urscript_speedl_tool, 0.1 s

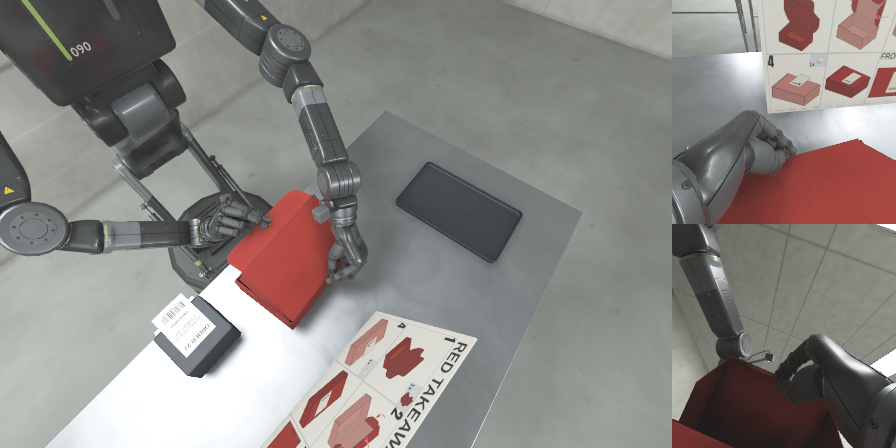R -149 582 326, 96 -7 -28, -6 -100 4, 0, tips 13 39 123, 20 51 126, 4 53 124, -10 43 56, -22 42 51. L -7 676 239, -48 79 -37, -81 -24 54, 0, tips 15 -51 120, 25 -46 124, 4 -47 123, -10 -43 56, -22 -42 51. Base. Camera 747, 0 87 48, 100 0 0

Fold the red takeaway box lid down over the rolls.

speedl(in_tool([0.005, 0.038, 0.002, 0.16, 0.05, 0.07]), a=5) # right
rq_move(255) # right
set_thumb([-0.002, -0.047, 0.015]) # right
set_index([-0.001, 0.031, 0.010]) # right
set_middle([-0.001, 0.026, 0.009]) # right
set_ring([0.000, 0.000, 0.000]) # right
set_little([0.000, 0.000, 0.000]) # right
speedl(in_tool([0.000, 0.000, 0.000, 0.00, 0.00, 0.00]), a=5) # left
rq_move(255) # left
set_thumb([-0.001, 0.014, 0.006]) # left
set_index([0.004, -0.011, 0.006]) # left
set_middle([0.000, -0.010, 0.005]) # left
set_ring([0.000, 0.000, 0.000]) # left
set_little([0.000, 0.000, 0.000]) # left
set_base([0.000, 0.000, 0.00])
